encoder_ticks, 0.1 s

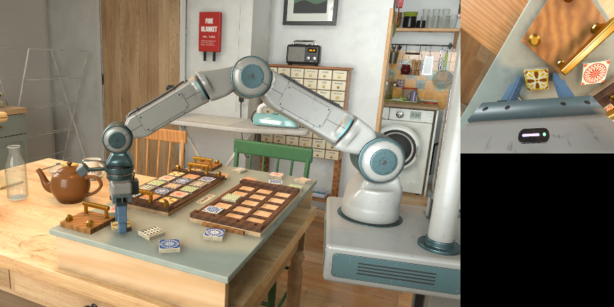R joints -11 55 10 67 -10 59 -11, 683 185 126, 0 -1 -100, 55 -84 0, 64. Torso joints 516. Base. Camera 201 1093 556, 21 -95 -23, -97 -23 4
1921,2679,2166,2810,1931,2716,1927,64,516,0,0,2048

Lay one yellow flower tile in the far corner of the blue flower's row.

1921,2679,2166,2808,1931,2718,1927,38,516,0,0,2048
